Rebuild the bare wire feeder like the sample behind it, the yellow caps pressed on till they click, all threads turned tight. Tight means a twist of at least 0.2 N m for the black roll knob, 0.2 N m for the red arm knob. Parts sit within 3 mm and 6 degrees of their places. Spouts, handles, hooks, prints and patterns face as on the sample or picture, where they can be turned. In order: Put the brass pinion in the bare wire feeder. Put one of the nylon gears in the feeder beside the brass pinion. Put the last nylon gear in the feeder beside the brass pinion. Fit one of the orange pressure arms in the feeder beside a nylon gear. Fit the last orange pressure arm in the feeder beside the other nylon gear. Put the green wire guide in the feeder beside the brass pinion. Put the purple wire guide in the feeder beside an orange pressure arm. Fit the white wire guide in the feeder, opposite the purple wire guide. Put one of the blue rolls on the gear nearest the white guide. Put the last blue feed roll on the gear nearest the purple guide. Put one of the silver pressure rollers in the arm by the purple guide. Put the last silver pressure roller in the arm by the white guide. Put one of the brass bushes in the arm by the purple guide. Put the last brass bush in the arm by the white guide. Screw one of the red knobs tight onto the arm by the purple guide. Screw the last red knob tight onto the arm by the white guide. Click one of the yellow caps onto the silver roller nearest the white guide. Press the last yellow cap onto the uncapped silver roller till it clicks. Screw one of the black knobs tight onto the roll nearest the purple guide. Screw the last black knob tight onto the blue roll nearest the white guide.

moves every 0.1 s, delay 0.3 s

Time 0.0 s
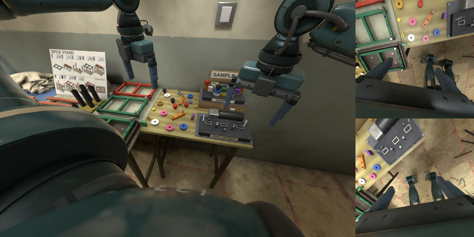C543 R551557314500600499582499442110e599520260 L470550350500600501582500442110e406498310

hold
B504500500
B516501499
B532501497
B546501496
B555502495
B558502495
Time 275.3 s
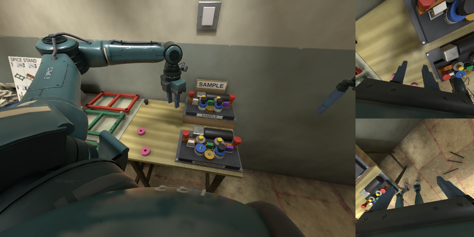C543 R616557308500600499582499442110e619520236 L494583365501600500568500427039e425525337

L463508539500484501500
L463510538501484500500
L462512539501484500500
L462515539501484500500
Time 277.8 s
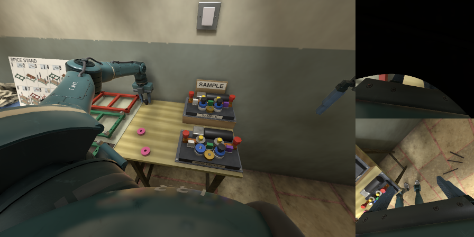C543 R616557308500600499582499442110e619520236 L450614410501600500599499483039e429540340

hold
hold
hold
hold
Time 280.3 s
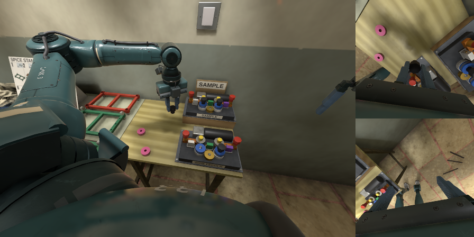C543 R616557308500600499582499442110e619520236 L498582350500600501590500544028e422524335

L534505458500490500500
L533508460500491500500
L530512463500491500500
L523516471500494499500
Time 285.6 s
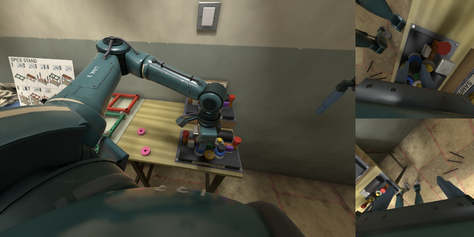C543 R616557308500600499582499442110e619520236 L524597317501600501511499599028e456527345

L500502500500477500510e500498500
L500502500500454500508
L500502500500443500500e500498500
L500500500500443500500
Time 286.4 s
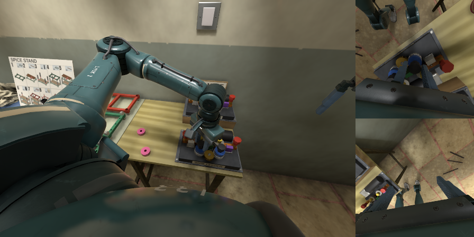C543 R616557308500600499582499442110e619520236 L524598317501600500438500578036e456527345

L500500500500442500500e502497499
L500500500500442500500
L500499500500443500500
L500499500500442500500e502497499
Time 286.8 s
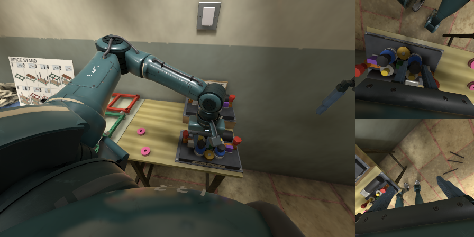C543 R616557308500600499582499442110e619520236 L524598317501600500400501506036e456526345

L500500500500443500500
L500500500500443500500
L500500500500442500500e502497499
L500500500500442500500
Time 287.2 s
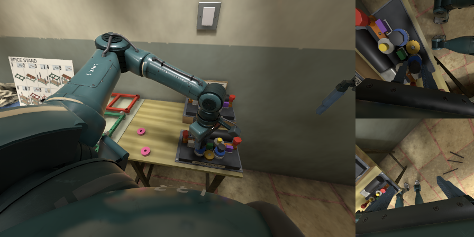C543 R616557308500600499582499442110e619520236 L524598317501600501428501430036e456525344

L500500500500442500500
L499500500500443500500e501496499
L500500500500442500500
L500499500500442500500
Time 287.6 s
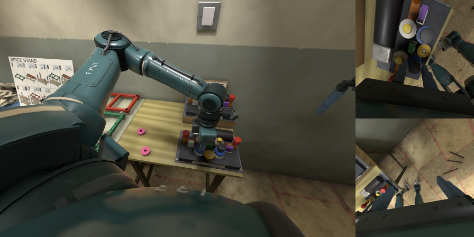C543 R616557308500600499582499442110e619520236 L524598317501600501503501400036e457524344

L500500500499442500500
L500500500500442500500e502496499
L500500500500442500500
L501499500500450500486
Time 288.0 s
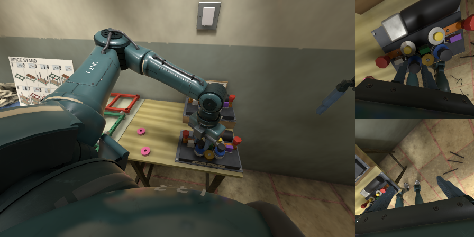C543 R616557308500600499582499442110e619520236 L524597317501600501576500435036e457523344

L500500500500488500500
L500500500500531500500e500500500
L500500500500553500500
L500500500500558500500
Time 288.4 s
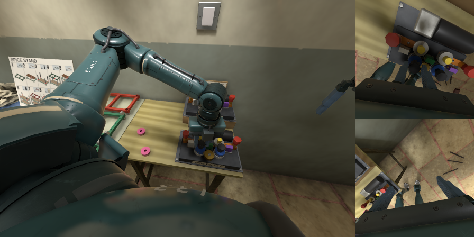C543 R616557308500600499582499442110e619520236 L524597317500600500600500502030e457522344

L500500500500558500500e498502501
L500500500500558500500
L500501500500558500500
L500501500499558500500e500501500
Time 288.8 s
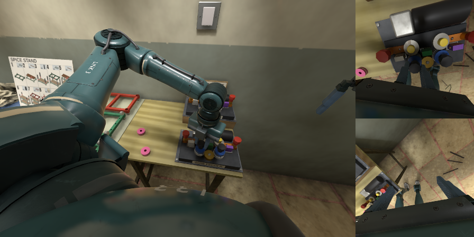C543 R616557308500600499582499442110e619520236 L524597317500600501576500435028e457523344

L500501500499558500500
L500501500500558500500
L500500500500558500500
L500500500499558500500e500501500
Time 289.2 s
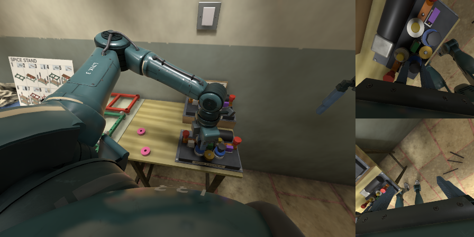C543 R616557308500600499582499442110e619520236 L524597317501600501503501400028e457524344

L500500500500558500500
L500500500500557500500
L500500500500558500500e500502500
L500501500500557500500
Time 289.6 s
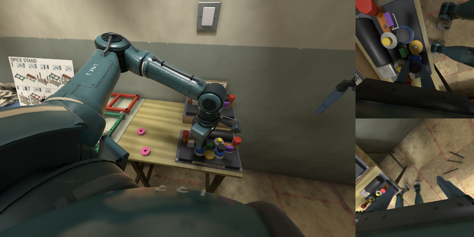C543 R616557308500600499582499442110e619520236 L524598317501600501428501431028e456525344

L500501500500558500500
L500501500500558500500e500501500
L500501500500559500500
L500501500500559500500
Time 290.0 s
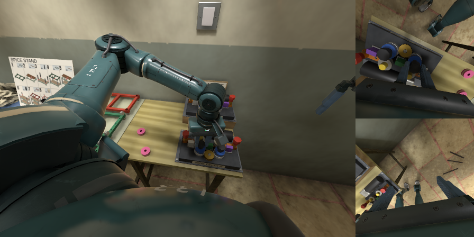C543 R616557308500600499582499442110e619520236 L524598317501600501400501506028e456526345

L500501500500557500500e501502500
L500501500500557500500
L500501500500558500500
L500501500500554500500e501501500
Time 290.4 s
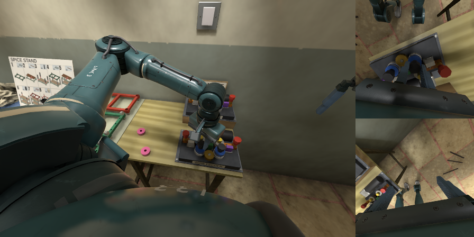C543 R616557308500600499582499442110e619520236 L524597317501600500438501579028e456527345

L500501500500535500500
L500501500500514500500
hold
hold
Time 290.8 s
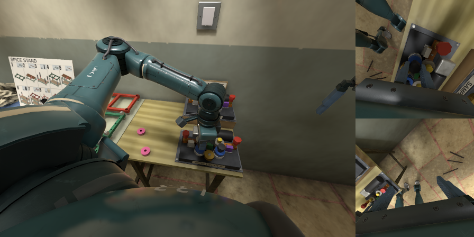C543 R616557308500600499582499442110e619520236 L524598317501600500511500599028e456527345

L500500500500476500510
L500500500500453500508
L500500500500443500500e502497499
L500500500500443500500
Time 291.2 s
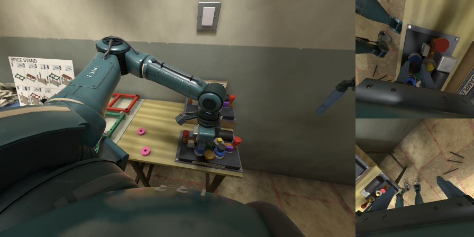C543 R616557308500600499582499442110e619520236 L524598317501600500514500599028e456527345

L500500500500442500500
L500500500500442500500e502498499
L500500500500443501500
L500500500500442501500
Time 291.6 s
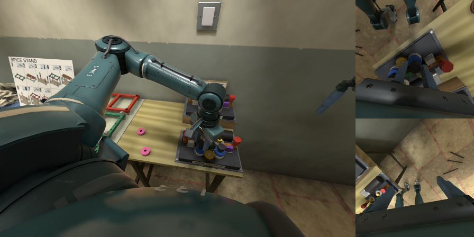C543 R616557308500600499582499442110e619520236 L524598317501600500437501578036e456527345

L500500500500442500500e500499500
L500500500501443500500
L500500500500442500500e501496499
L500501500500442500500
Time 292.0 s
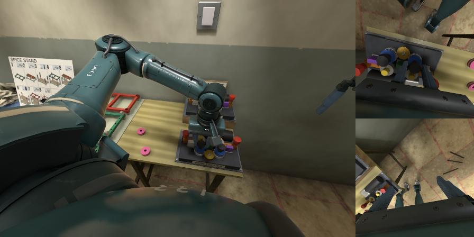C543 R616557308500600499582499442110e619520236 L524598317501600500400501506036e456526345

L500500500500442500500
L500499500500442500500e500498500
L500500500500442500500
L500500500500443500500e502496499
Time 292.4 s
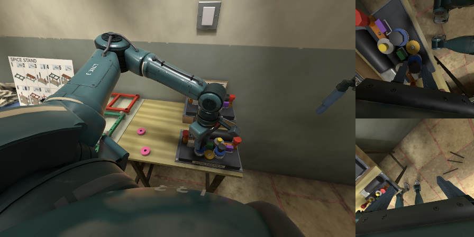C543 R616557308500600499582499442110e619520236 L524598317501600501428501430036e456525344

L500500500500443500500
L500500500500442500500
L500500500500442500500e502497499
L500500500500442500500
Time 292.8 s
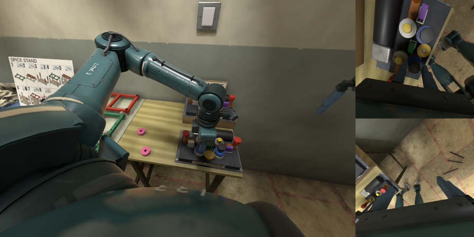C543 R616557308500600499582499442110e619520236 L524598317501600501504501400036e457524344

L500500500500442500500
L500500500500443500500e502497499
L500500500500443500500
L500500500500450500486
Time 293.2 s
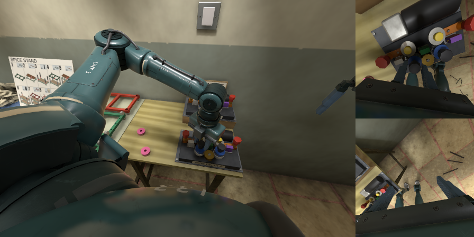C543 R616557308500600499582499442110e619520236 L524598317501600501577500436036e457523344

L500500500500488500500
L500500500500530500500e500500500
L500500500500553500500
L500500500500558500500
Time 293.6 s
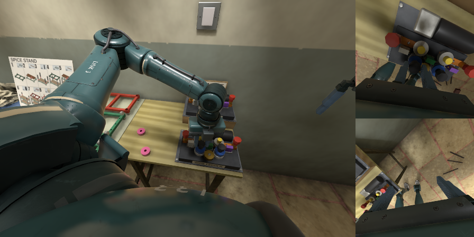C543 R616557308500600499582499442110e619520236 L524598317500600500600500503029e457522344

L500500500500558500500e500500500
L500500500500558500500
L500500500500558500500
L500500500499558500500
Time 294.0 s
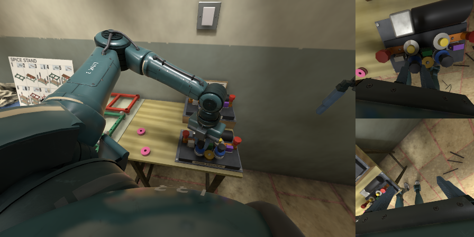C543 R616557308500600499582499442110e619520236 L524598317500600501576500435028e457523344

L500500500499557500500e500501500
L500500500500558500500
L500500500500558500500
L500500500499557500500e499502500
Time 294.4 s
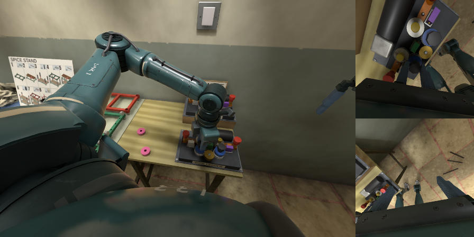C543 R616557308500600499582499442110e619520236 L524598317501600501503501400028e457524344

L500500500499558500500
L500500500500558500500
L500500500500558500500e501501500
L500500500500558500500
